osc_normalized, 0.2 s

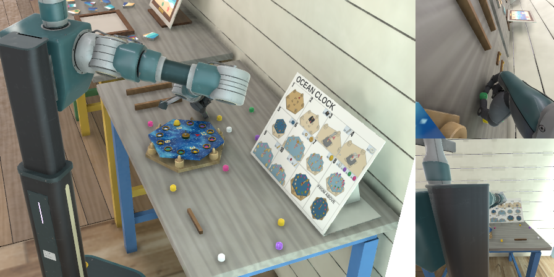R 444 -295 4, 26 -44 -86, 85 52 -1, 5, tips 18 32 106, 19 60 108, 7 45 63, -10 43 56, -22 42 51. Base. Camera -1153 -984 1049, 77 33 -55, 39 -92 0

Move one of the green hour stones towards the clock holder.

[-0.004, -0.002, 0.000, 0.007, -0.011, -0.014, 1.00, -0.004, -0.015, 0.004, -0.007, 0.019, 0.007, 0.000, 0.000, 0.000, 0.000, 0.000, 0.000, 0.000, 0.000, 0.000, 0.000, 0.000, 0.000]
